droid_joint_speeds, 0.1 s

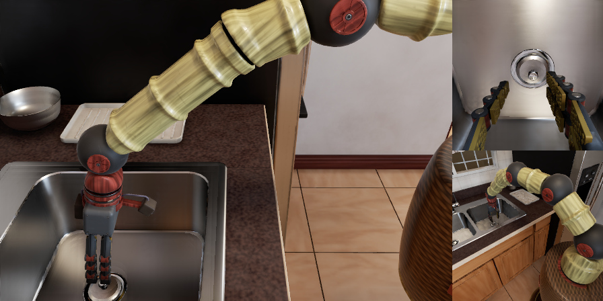R joints 42 54 24 50 0 41 0, 642 -544 79, 14 -13 -98, 66 75 0, 60. Torso joints 242. Camera 837 22 731, -57 -59 -58, -72 70 -1

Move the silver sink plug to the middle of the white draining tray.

[-0.04, 0.21, -0.04, -0.14, -0.01, -0.03, 0.05, 0.55, 0.000]
